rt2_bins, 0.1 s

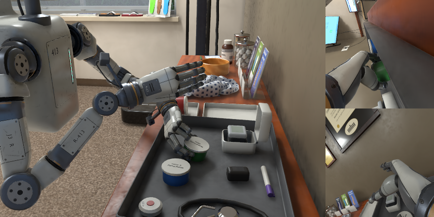R 426 16 277, 42 90 -7, 84 -36 40, 96, tips 15 -12 123, 21 106 124, 4 106 125, -13 107 122, -28 104 102. L 462 51 33, 80 -21 -56, 26 97 0, 66, tips 13 -7 124, 23 -88 126, 6 -88 125, -10 -43 56, -22 -42 51. Camera 516 -793 505, -16 91 -38, 99 17 -1

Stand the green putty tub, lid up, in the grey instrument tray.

0 128 128 128 128 128 128 0 128 128 128 128 128 128 128 128 128 128 128 128 128 128 128 128 128 126 128 128 128 121 128 128 128 128 128 128 128 128 128 128 128 128 128 128 128
